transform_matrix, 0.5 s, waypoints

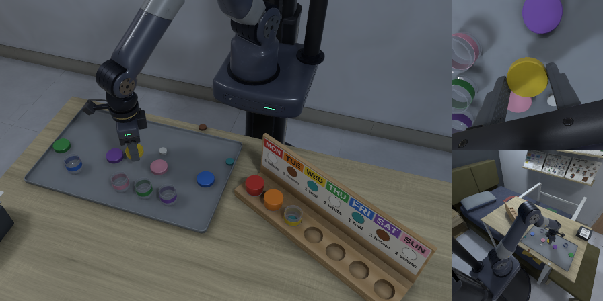R 493 -185 59, 1 0 -100, -84 -54 -1, 45. Base. Camera 1118 302 871, -63 -24 -74, -34 94 -1
matrix: 0.537 -0.844 0.006 0.493 -0.844 -0.537 0.004 -0.185 0.000 -0.007 -1.000 0.059; gripper: 0.045
base: 0.000 0.000 0.000

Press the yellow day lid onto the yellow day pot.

matrix: 0.537 -0.844 0.007 0.502 -0.844 -0.537 0.004 -0.106 0.000 -0.008 -1.000 0.116; gripper: 0.037
